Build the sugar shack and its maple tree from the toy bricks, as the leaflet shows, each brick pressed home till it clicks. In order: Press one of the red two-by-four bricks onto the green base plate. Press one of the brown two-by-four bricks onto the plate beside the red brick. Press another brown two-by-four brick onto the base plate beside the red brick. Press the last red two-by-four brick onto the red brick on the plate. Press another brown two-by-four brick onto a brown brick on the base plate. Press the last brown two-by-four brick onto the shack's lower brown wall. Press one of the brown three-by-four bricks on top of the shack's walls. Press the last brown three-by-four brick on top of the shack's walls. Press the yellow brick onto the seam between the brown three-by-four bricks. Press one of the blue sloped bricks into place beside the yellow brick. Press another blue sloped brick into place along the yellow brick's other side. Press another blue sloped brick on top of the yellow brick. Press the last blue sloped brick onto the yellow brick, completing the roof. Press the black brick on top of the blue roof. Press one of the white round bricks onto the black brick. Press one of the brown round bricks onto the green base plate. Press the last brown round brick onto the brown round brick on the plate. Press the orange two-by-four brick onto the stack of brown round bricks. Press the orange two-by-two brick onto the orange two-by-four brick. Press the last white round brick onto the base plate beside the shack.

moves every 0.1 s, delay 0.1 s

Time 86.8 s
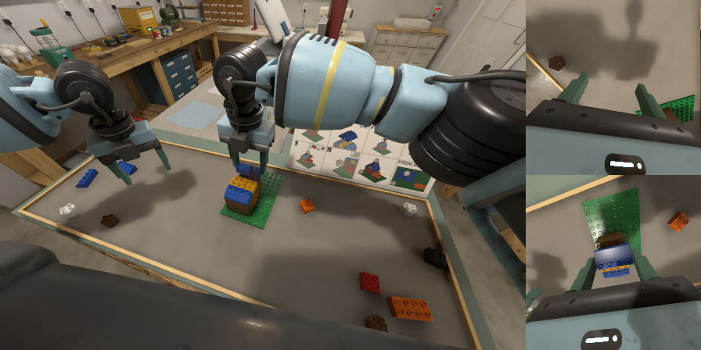C549 R493577331500600500593500464063e559524291 L424582328500600500583500556083e367531279 E510549

L451505511500478500500
R500502500 L451506511500478500500
L451507511500477501500
L451507511500477501500
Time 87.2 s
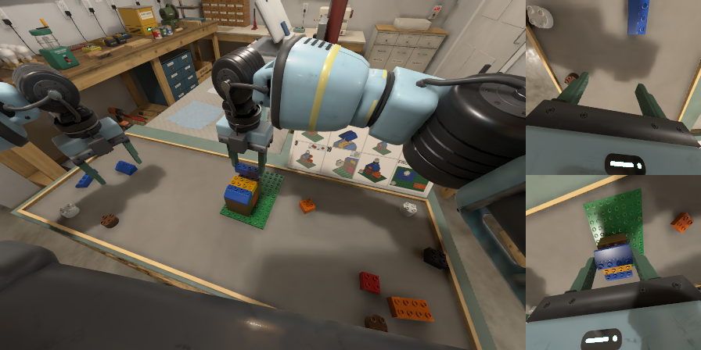C549 R493578331500600500593500463063e558525291 L402584333501600499558500581083e361534269 E510549

L451508511501478501500
L451509510501478501500
L451509510500477500500
L451509511500477500500
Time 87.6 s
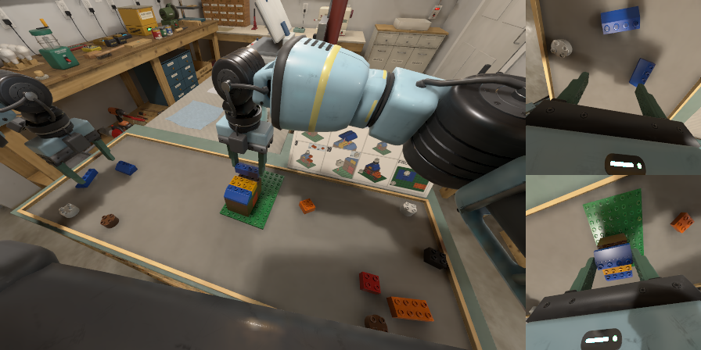C549 R493578331500600500593500463063e558525291 L380588338500600500527500596083e359536264 E510549

L457508510500480501500
L466507508500485501500e501498504
L477505506501490501500e501497503
L486502504501494501500
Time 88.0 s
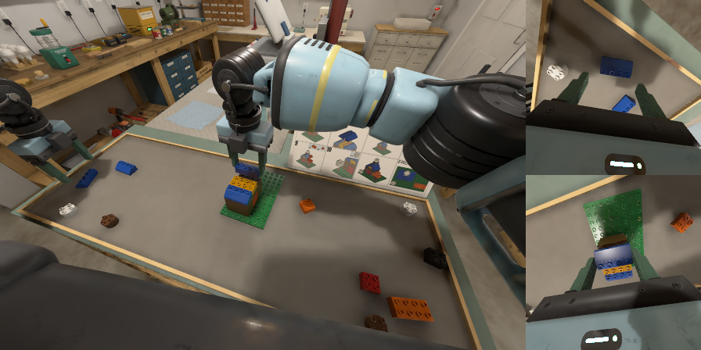C549 R493578331500600500593500463063e558525291 L362591342501600499499501600083e359536265 E510549

L493502502500496501500
hold
L500501500500500500500
hold
hold
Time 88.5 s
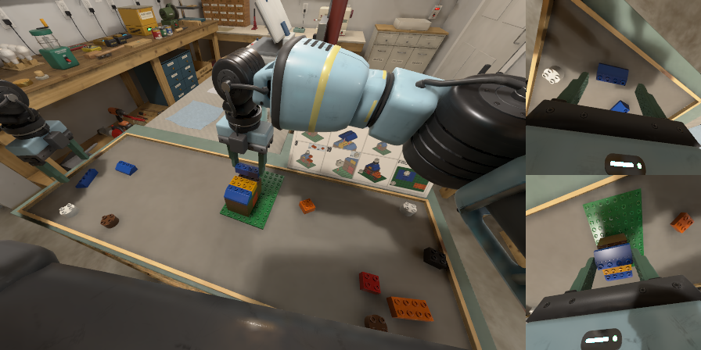C549 R493578331500600500593500463063e558525291 L360592343500600500495500600083e359536266 E510549

hold
hold
R499506499 L501511499
R499512499 L502521499
R499513499 L501521499
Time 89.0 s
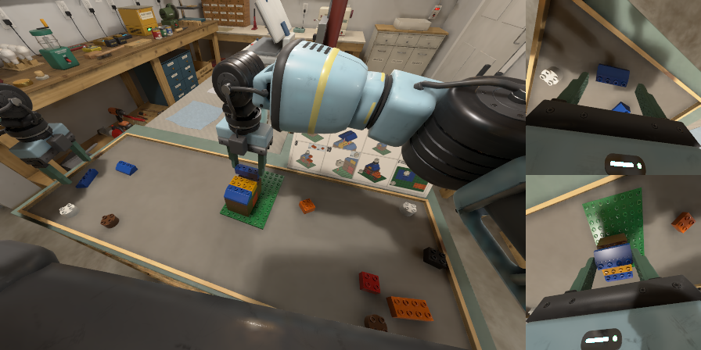C549 R493580331500600500593500463063e558525291 L360595342500600500495500600083e359536266 E510549

R499510498500501500500 L501516500
R498507498 L500511500
R498504499 L500506500
R500502499 L500502500
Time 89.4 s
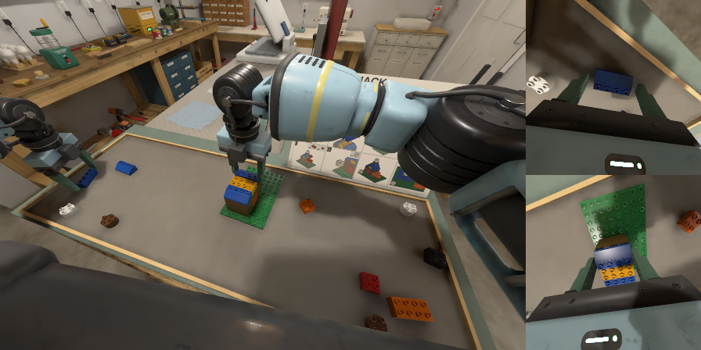C549 R492584331500600500593500462063e558528292 L360602342500600500495500600083e359538266 E510549

R502502498
R502507499
R500513501
R500515501
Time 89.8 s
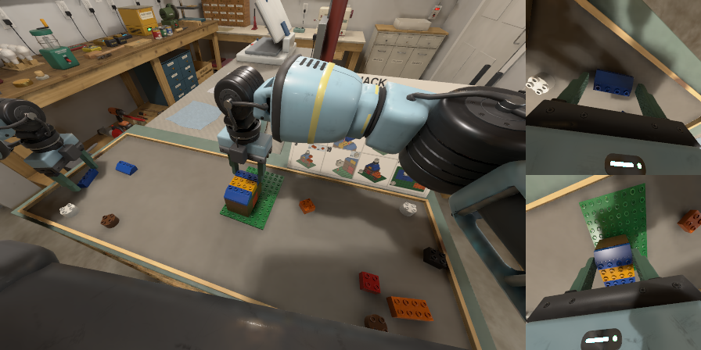C549 R492584331500600500593500462063e558528292 L360602342500600500495500600083e360538266 E510549

R500515501
hold
R500513501
R500507501
R500502501
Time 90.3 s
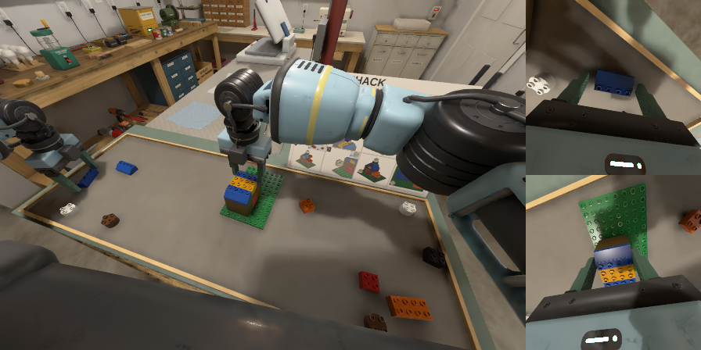C549 R492585331500600500593500462063e558529292 L360602342500600500495500600083e359538266 E510549

R500501500
hold
L500500500
R500500501
hold
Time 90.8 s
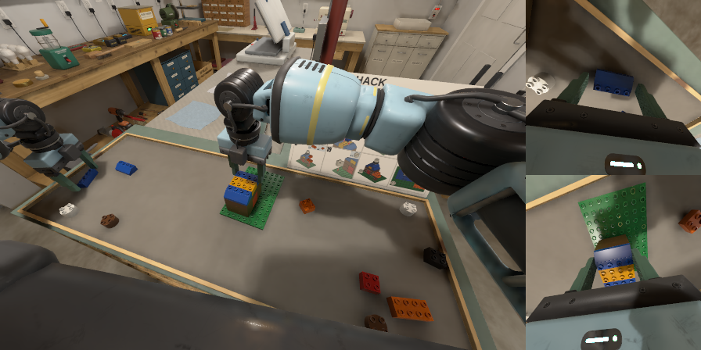C549 R492585330500600500593500462063e558529292 L360602342500600500495500600083e359538266 E510549

R500500500500500500514 L500501500500500500460
L500500500500500500460
L500500500500500500460
L500500500500500500460
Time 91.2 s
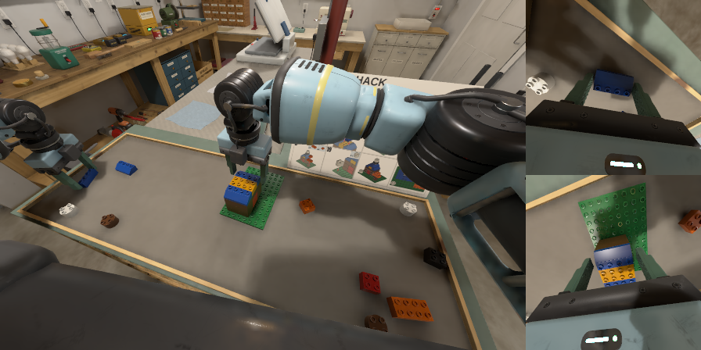C549 R492585330500600500593500462077e558529292 L360602342500600500495500600064e359538266 E510549

L500500500500500500490
L500500500500500500490
R500498500 L500499500500500500490
R500486500 L500492500
R502475500500500500475 L502484500500501500500
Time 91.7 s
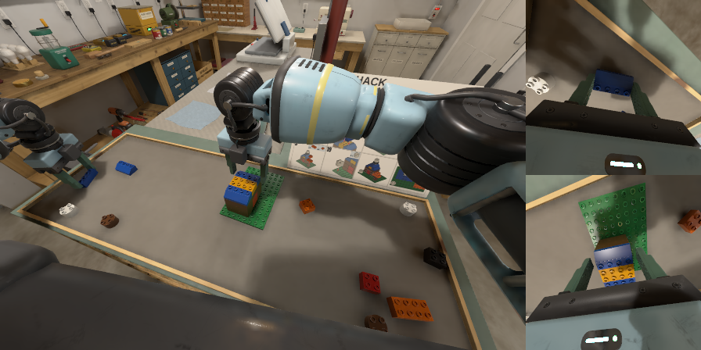C549 R492584330500600500593500462077e558528292 L360601342500600500495500600062e359538266 E510549

R513481495 L513484499500505500500
R525494489500501500500 L525489497500511500500
R537500484500502500500 L537489495500517500500
R545501481500502500500 L546487494500520500500
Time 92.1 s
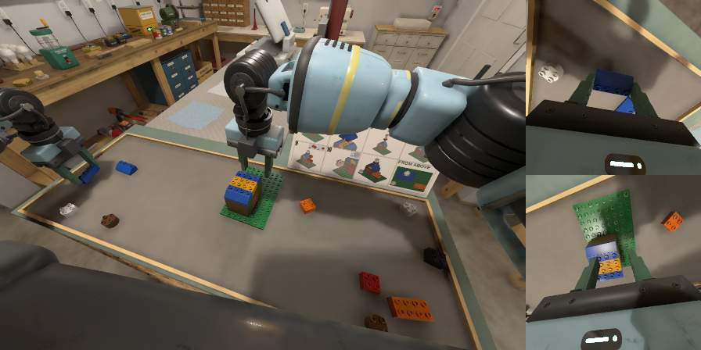C549 R500578327500600500592500461052e565524291 L368595341500600500507500600062e359537265 E510549

R548502479499502500500e551496489 L549486494499521500500
R548502479499502500500 L549487494499522499500e503493509
R547502480499502500500 L549488494499522499500
R547503479500502500500 L549487494500522499500
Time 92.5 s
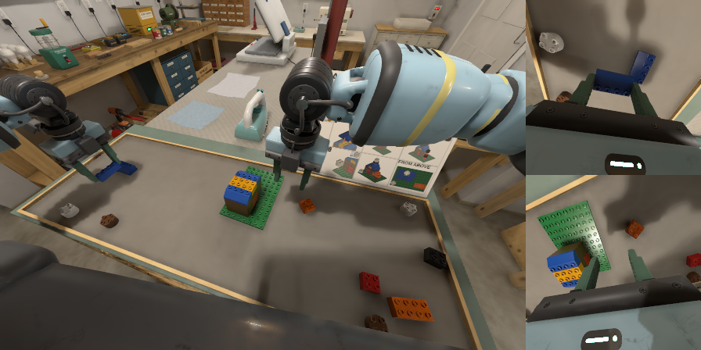C549 R520578318500600500591501458052e587523286 L389589338500600500539500592062e360535267 E510549

R548505479500503499500 L549489493500522500500
R548505479499503499500 L549489494500522500500
R547505479499502500500 L549490494499522499500
R547506480499502500500 L549490494499522499500e515489523
